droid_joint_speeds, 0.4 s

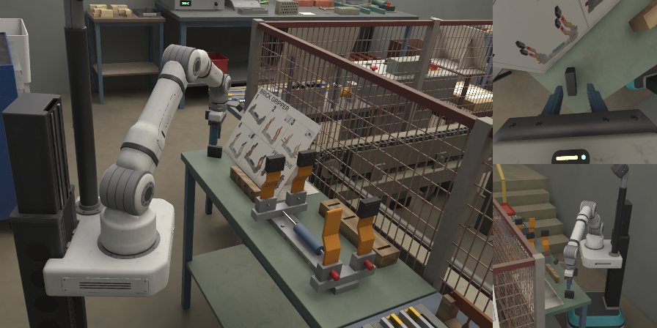R joints -68 46 74 0 60 82, 301 609 907, 0 1 -100, -23 -97 -1, 42. Torso joints 461. Base. Camera 236 -1028 1657, 10 88 -46, 99 -7 9

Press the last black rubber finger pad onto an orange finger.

[-0.02, 0.06, -0.03, 0.00, -0.03, 0.02, 0.61, 0.000, 0.000, 0.000, 0.000]
